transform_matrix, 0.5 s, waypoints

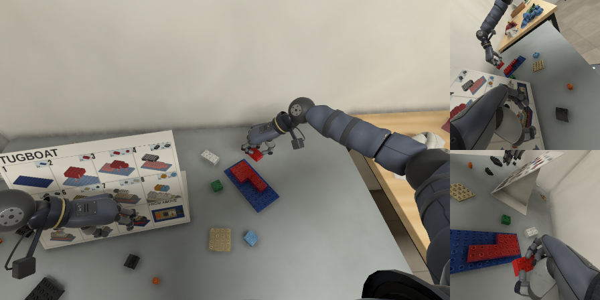R 547 -180 66, 1 -1 -100, 19 98 -1, 15, tips 18 25 107, 17 67 108, 6 43 68, -10 41 61, -22 40 55. L 329 242 113, 0 0 -100, -27 96 0, 43, tips 15 -17 124, 24 -75 125, 6 -76 126, -10 -40 66, -21 -39 60. Base. Camera 124 -10 666, 60 -8 -79, -13 -99 0
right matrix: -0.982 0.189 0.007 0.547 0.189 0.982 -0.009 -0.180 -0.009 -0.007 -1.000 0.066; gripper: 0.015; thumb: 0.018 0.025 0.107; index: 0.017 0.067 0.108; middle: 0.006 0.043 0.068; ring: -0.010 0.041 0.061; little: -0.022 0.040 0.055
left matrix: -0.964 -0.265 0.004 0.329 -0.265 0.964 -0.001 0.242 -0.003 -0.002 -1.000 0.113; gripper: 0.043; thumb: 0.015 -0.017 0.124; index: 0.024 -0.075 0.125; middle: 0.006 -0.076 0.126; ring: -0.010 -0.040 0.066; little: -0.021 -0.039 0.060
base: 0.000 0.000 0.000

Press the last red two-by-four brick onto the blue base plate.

right matrix: -0.961 0.276 -0.004 0.444 0.276 0.961 0.001 -0.149 0.004 0.000 -1.000 0.063; gripper: 0.001; thumb: 0.018 0.035 0.103; index: 0.020 0.056 0.103; middle: 0.006 0.044 0.065; ring: -0.010 0.042 0.058; little: -0.022 0.041 0.053
left matrix: -0.964 -0.265 0.004 0.329 -0.265 0.964 -0.001 0.242 -0.004 -0.002 -1.000 0.113
